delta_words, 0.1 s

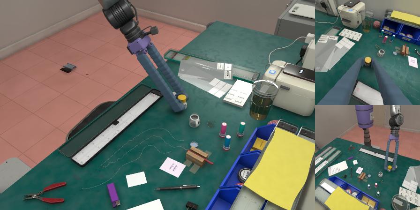R 69 735 869, 52 83 -18, -31 0 -95, 37. Camera 767, -2 65 76, 100 3 0

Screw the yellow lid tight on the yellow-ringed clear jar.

R right 0 tipaway 0 close 6
